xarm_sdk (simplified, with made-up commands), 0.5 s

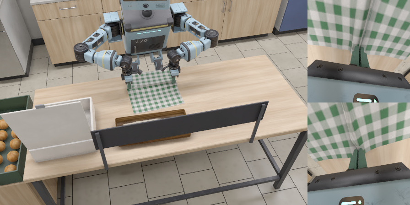R 466 -210 41, 0 1 -100, 100 -6 0, 2. L 481 98 40, 0 0 -100, -100 6 0, 3. Base. Camera 1953 -321 1386, -69 13 -71, 22 98 -3
right.set_servo_cartesian([465.8, -209.8, 41.5, 179.8, -0.5, 86.5])
right.set_gripper_position(15)
left.set_servo_cartesian([480.8, 98.3, 40.4, 179.9, -0.1, -93.2])
left.set_gripper_position(21)
base.move(0.0, 0.0, 0.0)

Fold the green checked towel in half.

right.set_servo_cartesian([477.9, -208.0, 103.6, 175.9, -0.7, 87.5])
right.set_gripper_position(0)
left.set_servo_cartesian([488.9, 99.4, 102.4, 183.6, 0.1, -92.2])
left.set_gripper_position(32)
base.move(0.0, 0.1, 0.0)
